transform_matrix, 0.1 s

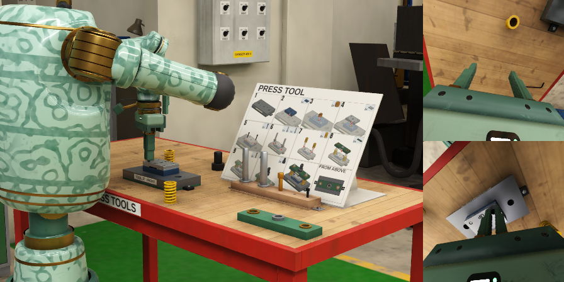R 301 49 73, -1 -1 -100, 7 100 -1, 9. L 431 303 159, -1 0 -100, -97 -26 1, 72. Base. Camera -397 -1616 439, 47 87 -18, 88 -47 0
right matrix: -0.998 0.069 -0.014 0.301 0.069 0.998 -0.005 0.049 0.014 -0.006 -1.000 0.073; gripper: 0.009
left matrix: 0.259 -0.966 -0.006 0.431 -0.966 -0.259 0.001 0.303 -0.003 0.005 -1.000 0.159; gripper: 0.072
base: 0.000 0.000 0.000

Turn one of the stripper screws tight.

right matrix: -0.834 0.551 -0.015 0.301 0.551 0.834 -0.010 0.048 0.007 -0.017 -1.000 0.072; gripper: 0.000
left matrix: 0.259 -0.966 -0.005 0.431 -0.966 -0.259 0.001 0.303 -0.002 0.005 -1.000 0.159
